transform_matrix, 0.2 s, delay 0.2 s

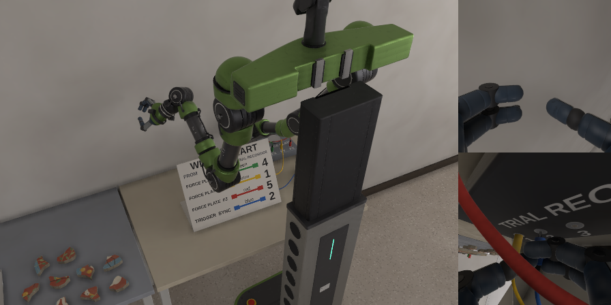R 515 62 78, -42 64 -64, -69 -68 -22, 0, tips 0 -6 128, 12 -2 127, -12 12 133. L 622 389 432, 83 43 -35, -55 55 -63, 22, tips 0 20 129, 12 -19 131, -12 -19 130. Base. Camera -890 757 1487, 68 -35 -65, -48 -88 -3
right matrix: 0.582 -0.694 -0.423 0.515 -0.354 -0.685 0.637 0.062 -0.732 -0.221 -0.645 0.078; gripper: 0.000; thumb: 0.000 -0.006 0.128; index: 0.012 -0.002 0.127; middle: -0.012 0.012 0.133
left matrix: 0.078 -0.548 0.833 0.622 -0.720 0.547 0.427 0.389 -0.690 -0.633 -0.351 0.432; gripper: 0.022; thumb: 0.000 0.020 0.129; index: 0.012 -0.019 0.131; middle: -0.012 -0.019 0.130
base: 0.000 0.000 0.000

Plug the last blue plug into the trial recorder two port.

right matrix: 0.581 -0.695 -0.423 0.514 -0.355 -0.684 0.637 0.060 -0.732 -0.220 -0.645 0.072; thumb: 0.000 0.011 0.114; index: 0.012 -0.009 0.122; middle: -0.012 -0.009 0.120
left matrix: 0.078 -0.548 0.833 0.622 -0.720 0.547 0.427 0.388 -0.690 -0.633 -0.352 0.432; thumb: 0.000 0.021 0.130; middle: -0.012 -0.020 0.130
